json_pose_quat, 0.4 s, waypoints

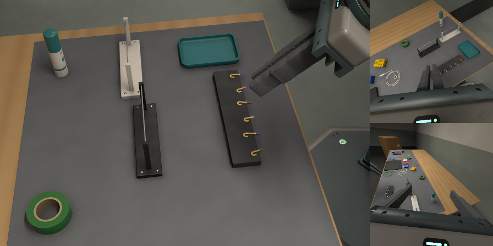R 455 -529 263, 78 46 -43, 48 -87 -6, 128. L 471 -100 162, 37 -50 -78, -85 -53 -6, 8. Camera 867 205 647, -42 -50 -76, -74 67 -3
{"right": {"position": [0.455, -0.529, 0.263], "rotation": [0.155, -0.824, -0.197, -0.509], "gripper": 0.128}, "left": {"position": [0.471, -0.100, 0.162], "rotation": [0.135, 0.822, -0.466, 0.299], "gripper": 0.008}}

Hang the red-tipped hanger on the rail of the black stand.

{"right": {"position": [0.455, -0.529, 0.264], "rotation": [0.155, -0.823, -0.197, -0.510]}, "left": {"position": [0.383, -0.157, 0.052], "rotation": [0.042, 0.930, -0.315, 0.183], "gripper": 0.009}}
